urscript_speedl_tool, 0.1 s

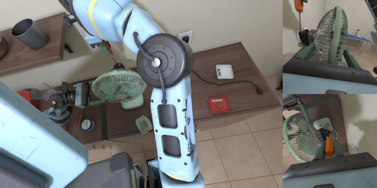R -211 384 378, 0 100 5, -9 -5 100, 25. L -274 507 244, 98 7 16, 16 3 -99, 94. Base. Camera 786, -16 91 39, 98 18 0

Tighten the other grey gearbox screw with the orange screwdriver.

speedl(in_tool([0.000, 0.004, -0.008, 0.00, 0.00, 0.00]), a=5) # right
rq_move(255) # right
speedl(in_tool([0.000, 0.000, 0.000, 0.00, 0.00, 0.00]), a=5) # left
rq_move(38) # left
set_base([0.000, 0.000, 0.00])
